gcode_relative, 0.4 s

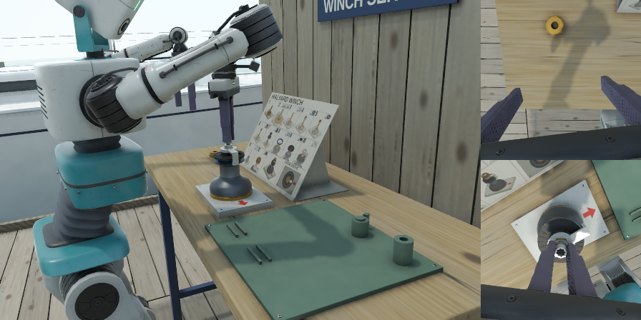R 384 -80 181, 0 0 -100, -72 -69 0, 18. L 450 379 219, 0 0 -100, 0 -100 0, 128. Base. Camera -129 -1034 429, 48 83 -28, 86 -51 -5

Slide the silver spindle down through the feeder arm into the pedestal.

T1 G91 G1 X-0.4 Y0.2 Z-6.5 A0.0 B0.0 C0.0 S30.2
